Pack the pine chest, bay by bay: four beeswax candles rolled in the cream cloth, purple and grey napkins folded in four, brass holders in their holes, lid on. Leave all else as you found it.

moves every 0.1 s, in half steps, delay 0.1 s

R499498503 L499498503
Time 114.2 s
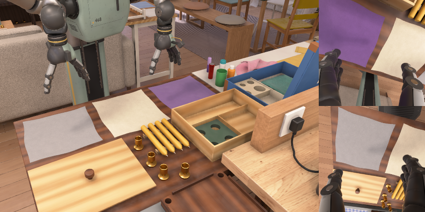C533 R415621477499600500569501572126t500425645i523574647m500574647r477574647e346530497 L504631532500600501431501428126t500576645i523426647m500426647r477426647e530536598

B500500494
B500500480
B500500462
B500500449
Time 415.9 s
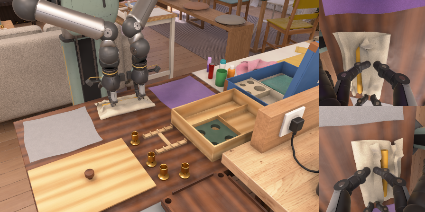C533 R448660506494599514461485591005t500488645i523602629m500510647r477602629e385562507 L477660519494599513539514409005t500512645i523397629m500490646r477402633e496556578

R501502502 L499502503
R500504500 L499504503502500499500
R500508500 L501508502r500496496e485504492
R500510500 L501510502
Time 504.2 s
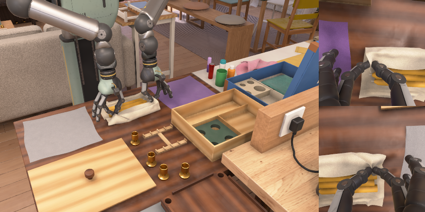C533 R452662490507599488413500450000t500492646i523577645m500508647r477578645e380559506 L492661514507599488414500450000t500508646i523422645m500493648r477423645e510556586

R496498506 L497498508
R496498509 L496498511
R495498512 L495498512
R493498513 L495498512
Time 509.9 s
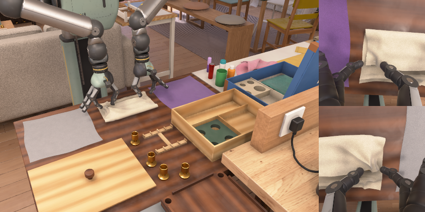C533 R442663505507599488414500450035t500473645i523602630m500525646r477599632e372559505 L483663529507599488414500450035t500527645i523400632m500474646r477400631e515554591

hold
Ri500502498r500502498 Li500496496
Rr500505495 Li500498498
hold
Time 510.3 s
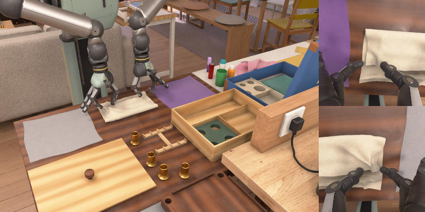C533 R442663505507599488414500450035t500473645i523601631m500526646r477597634e372559505 L483663529507599488414500450036t500527645i523399630m500474646r477398629e515554591

R499496503 L499496503
R499492503 L499492503
R501486502 L499488503
R501482502 L499484503
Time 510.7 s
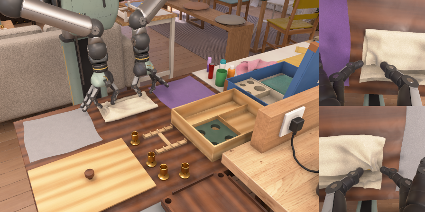C533 R442662505507599488414500450035t500473645i523601631m500526646r477598633e372558505 L483662530507599488414500450036t500527645i523398629m500474646r477398629e515554592

R499480503 L499480503
R497478504 L499476503
R499478503 L499478503
R500482500 L501482502
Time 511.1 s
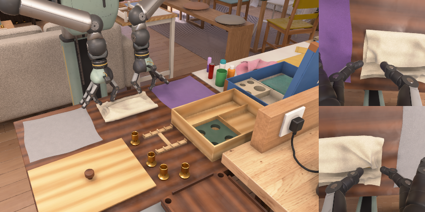C533 R442658506507599488414500450035t500473645i523601631m500526646r477598633e371556505 L483657530507599488414500450036t500527645i523398629m500474646r477398629e515552593

R500486500 L501486502
R499490503 L499492503
L498496501
hold
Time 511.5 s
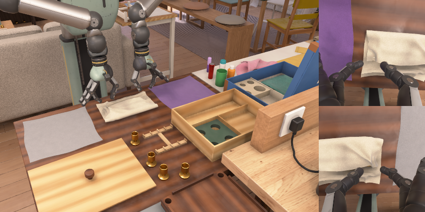C533 R442655505507599488414500450035t500473645i523601631m500526646r477598633e371555506 L483655530507599488414500450036t500527645i523398629m500474646r477398629e515550593

hold
L499498503
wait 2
R499498503500502500500
L500498504501498502500
R498500505503508501500 L499500507503492501500
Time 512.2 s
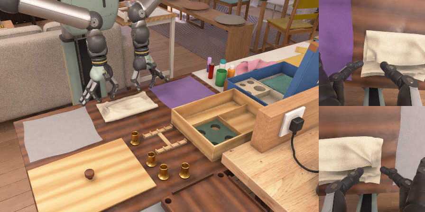C533 R442655505507599488413500450035t500473645i523601631m500526646r477598633e371555506 L483655529507599488414500450036t500527645i523398629m500474646r477398629e515550593

R496500509504514503500 L496500509504486503500
R493500513505520502500e508496503 L493500513505480504500
R494500514506526504500e510500502 L495500516506474504500
R493500517509530504500e511508499 L494500519509470504500
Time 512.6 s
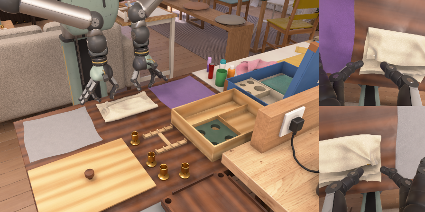C533 R441656507505599490409500459035t500473645i523601631m500526646r477598633e371554506 L483655531506599491419499441036t500527645i523398629m500474646r477398629e515551593

R493500517509530504500 L493500517507468505500
R490500516509530504500 L493502517507468505500
R491500518509532504500 L491502518508468507500
R491500518509532504500e505498502 L493502517508470507500
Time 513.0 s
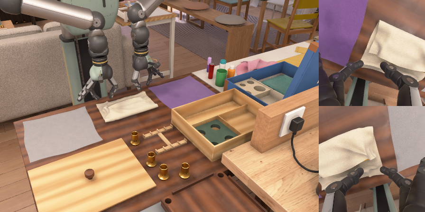C533 R439656510500600496402499481035t500473645i523601631m500526646r477598633e373556505 L481656535503600498435501424036t500527645i523398629m500474646r477398629e516553592

R491502518509532504500e509490504 L494502519509470504500
R491502518509532504500e505496502 L494502519509468504500
R492504515508530503500 L493502517507468505500
R492504515508530503500 L493506517508470507500
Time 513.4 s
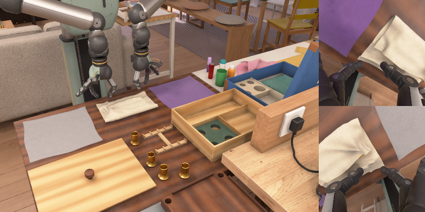C533 R437657514496600504400496506035t500473645i523601631m500526646r477598633e373555506 L480657538499600505455504411036t500527645i523398629m500474646r477398629e517556593

R490504516509532504500 L493506517508470507500
R490506516508532503500 L493506517507468505500
R492506515507530501500 L493506517505468504500
R490506516504532500500 L493508517502468504500
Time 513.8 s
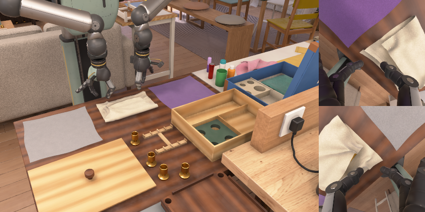C533 R436658517496599511404493529035t500473645i523601631m500526646r477598633e371558505 L478658542493599509477507403036t500527645i523398629m500474646r477398629e519559594

R491508518504532500500 L493508517502468504500
R491510518504534500500 L493508517503466505500
R492508515504532500500 L493508517503468505500
R492510515504532500500 L493510517502468504500
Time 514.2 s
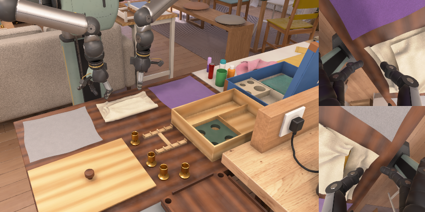C533 R434660520499599515414491551035t500473645i523601631m500526646r477598633e367562504 L476660545487599508502509400036t500527645i523398629m500474646r477398629e523564597

R491510513504532500500 L493512517502468504500
R490510516506532499500 L492510515502468504500e511514512
R490510516506534499500e479514499 L492510515502468504500
R490510516504532500500 L493510517503468505500
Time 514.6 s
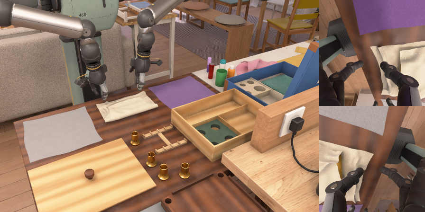C533 R432663523503598519429489570035t500473645i523601631m500526646r477598633e361566503 L475663548483598506526511404036t500527645i523398629m500474646r477398629e527567601

R491510513504528500500 L495510516503470505500
R495508512504522500500 L495508512502478504500
R496504509503518501500 L496506509501484502500
R496502506500510500500 L496502506501490502500
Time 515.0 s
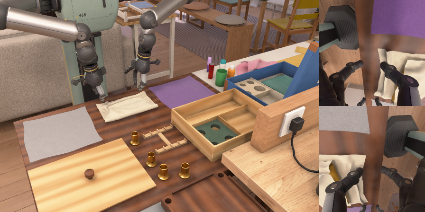C533 R431665526507598521446486583035t500473645i523601631m500526646r477598633e357569502 L473665551479598504545513412036t500527645i523398629m500474646r477398629e530571604

R497500504500504500500
L499498503500498500500
hold
hold
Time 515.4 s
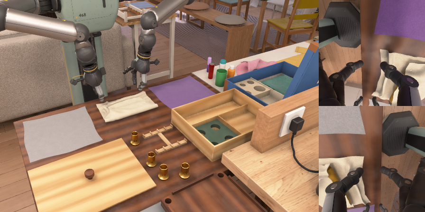C533 R430665526508597521450486586035t500473645i523601631m500526646r477598633e356569502 L473665551478597503550514414036t500527645i523398629m500474646r477398629e530572605

hold
hold
hold
R498500501
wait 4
L499500503
R499502503 L501504502
R501504502 L500506500
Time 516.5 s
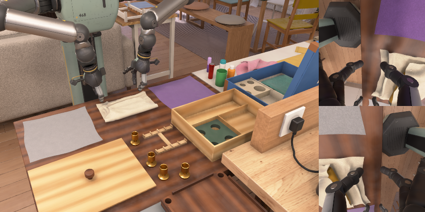C533 R430666526508597521450486585035t500473645i523601631m500526646r477598633e356570502 L473665551478597503550514414036t500527645i523398629m500474646r477398629e530572605

R501506502 L500508500
R501508502 L499510503
R498508501 L499510503
R498508501 L500510500
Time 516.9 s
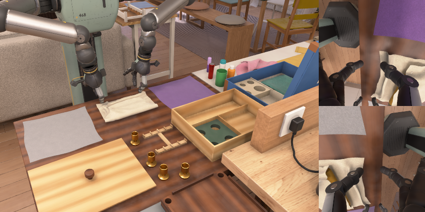C533 R430667526508597521450486585035t500473645i523601631m500526646r477598633e357571502 L473668551478597503550514414036t500527645i523398629m500474646r477398629e530573605

R501506502 L500508500
R501504502 L501506502
hold
L499504503
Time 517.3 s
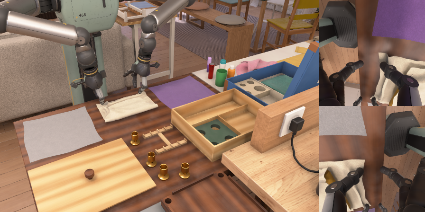C533 R430669526508598521450486585035t500473645i523601631m500526646r477598633e357571502 L473669551478598503550514414035t500527644i523398629m500474646r477398629e530574605

Lt500501501
R499502503
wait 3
Lt500502501
L498504505
R497502504
R496502506 L497504508
R496502509 L496504509t500502501
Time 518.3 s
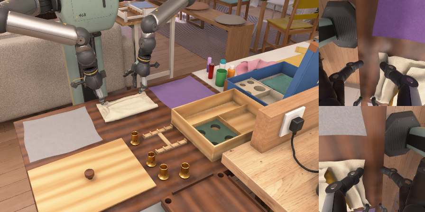C533 R430669526508598520450486586035t500473645i523601631m500526646r477598633e357571502 L473669551478598502550513414035t500527645i523398629m500474646r477398629e530574605

R494502510 L495504512
R494502510 L494506514t500501501
R494502510 L494506514
R493502513 L494506514t500498501
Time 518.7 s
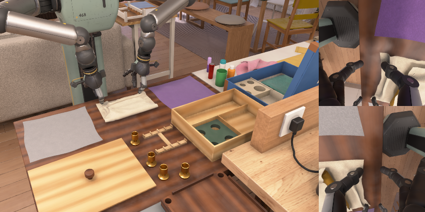C533 R430669527508598520450487586035t500473645i523601631m500526646r477598633e356572502 L472669552479598502550513414038t500530645i523398629m500474646r477398629e531574605

R493502513 L492506515
R495502512t500500501 L492506515t500496500
R495502512 L493508517
R492502511 L493508517t500495499
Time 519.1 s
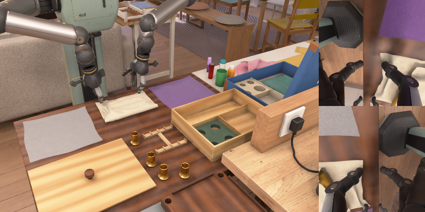C533 R429669529508598520450486586036t500472645i523601631m500526646r477598633e356572502 L471669554479598502550512414038t500530646i523398629m500474646r477398629e531574606

R493502513 L492508515
R493504513 L494506514t500495499
R493504513 L494506514
R491504513t500502499 L494506514
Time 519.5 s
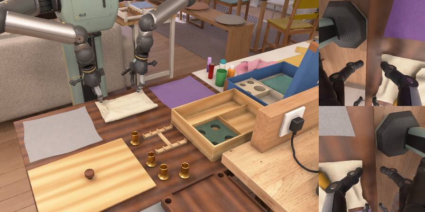C533 R428669531508598520450487586037t500471646i523601631m500526646r477598633e355572502 L470669555479598502550512414036t500528645i523398629m500474646r477398629e531575607

R491504513t500503499 L494506514
R491504513 L492504515
R493502513 L493504517
R493502513 L494504514
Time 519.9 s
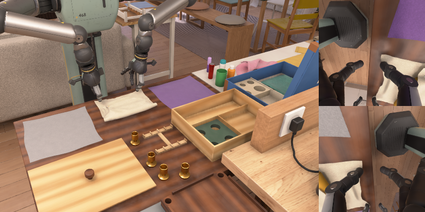C533 R427669532508598520450487586036t500472645i523601631m500526646r477598633e354572502 L469669557478598502550513414035t500527645i523398629m500474646r477398629e532575607

R493502513t500502500 L494504514
R493502513 L494504514
R494502510 L494504514
R494502510t500502500 L494504514
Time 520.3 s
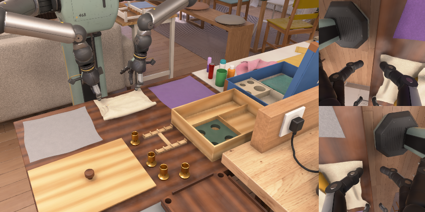C533 R426669534508598520450486586035t500473645i523601631m500526646r477598633e354572502 L468669559478598502550513414035t500526645i523398629m500474646r477398629e532575608

R494502510 L496506513
R494502510 L496506511
L496504511t500499500
R496502506 L496504511
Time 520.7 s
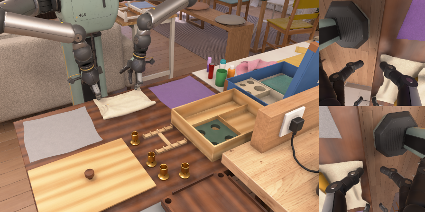C533 R425669536508598520450487586035t500473645i523601631m500526646r477598633e353573502 L467669560478598502550513414035t500526645i523398629m500474646r477398629e532575608

R496502506
hold
hold
R496498506500500500500t500499500m500502500 L497502508500500500500t500501500m500498501
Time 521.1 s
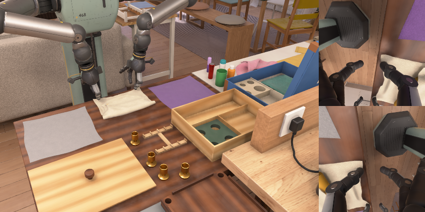C533 R425669536508598520450487586035t500473645i523601631m500526646r477598633e353573502 L467669561478598502550513414035t500527645i523398629m500474646r477398629e532576608

R496496506497500499500t500495500m500505500 L496500509499500498500t500506500m500495501
R498492505495502496500t500491500m500508500 L497496508496500497500t500510499m500492500
R498490505494500496500 L497492508494500496500t500510500
R496492506491500496500e498488501 L496492506491500496500t500507500e501486502
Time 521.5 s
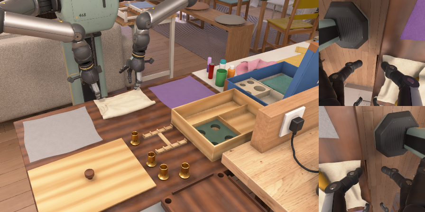C533 R424668537510598518450489586042t500470645i523601631m500529646r477598633e352572503 L467669562480598501550511414043t500531645i523398629m500470647r477398629e533575609

R498494505489500492500 L497494504488500495500t500502500m500498500e502488504
R497498504484500490500 L499498503484500490500
R497504504478500487500 L501504502478500487500t500499500
R499506503475500486500 L500508500475500486500
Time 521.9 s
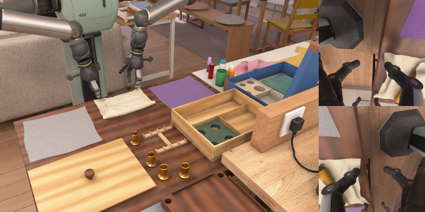C533 R424667537515598510450499586051t500465645i523601631m500533646r477598633e351571503 L466668562485598492550501413053t500536645i523398629m500466646r477398629e533573610

R501508502474500484500 L502508499474500484500
R502508499472500485500 L503508496474500484500
R501510497472502485500 L503510496472500485500
R503508496474500484500 L503510496472500485500
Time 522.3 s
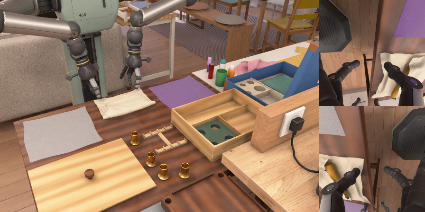C533 R424669536526596490451522584051t500465645i523601631m500534646r477598633e351573503 L467670561496596473549478415052t500536645i523398629m500466647r477398629e533575609

R503508496475500486500 L503510496474500484500
R503510496475500486500 L503508496475500486500
R503508496478500487500 L501508497478500487500
R502506499480500488500e519520502 L502508499478500489500
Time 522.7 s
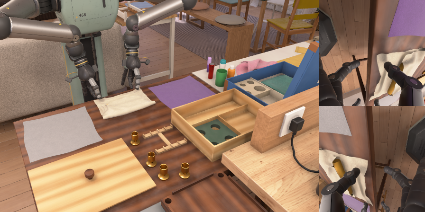C533 R425671534536589472454543578051t500465645i523601631m500534646r477598633e355578502 L468672559506589455545457422052t500536645i523398629m500466647r477398629e531579606

R502506499481500489500 L502506499481500489500
R502506499484502490500 L500506500484498490500
R502506499485502492500 L502506499487498491500
R500504500487500491500e506524504 L500506500487500493500
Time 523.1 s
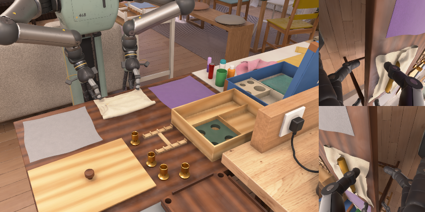C533 R426673533543581460459557571051t500465645i523601631m500534646r477598633e360583502 L469673558513581442541443429052t500536645i523398629m500466647r477398629e528584602

R502502499489500492500 L500504500490500494500
L498500501494500496500
R500498504497500499500
R500498504
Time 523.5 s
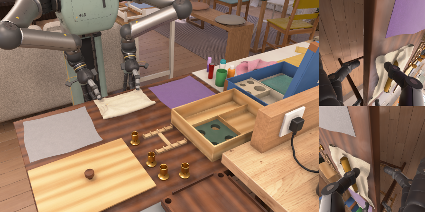C533 R426674532547576454462564567051t500465645i523601631m500534646r477598633e360587503 L469674558516576437538436433052t500536645i523398629m500466647r477398629e526587600

hold
hold
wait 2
L496498502
R501496506
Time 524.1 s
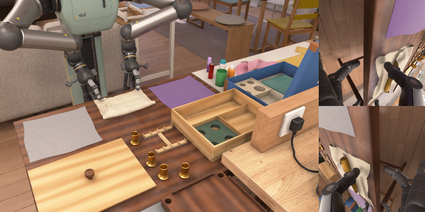C533 R426674533547575454462564566051t500465645i523601631m500534646r477598633e361588503 L469674558516576437538436433052t500536645i523398629m500466647r477398629e526588600

hold
hold
hold
R501500502t500501500i500502498m500499500 Lt500499500m500502500
Rt500505499i500500499m500493499r500504497e491498500 Lt500495500i500502502m500507499r500502501
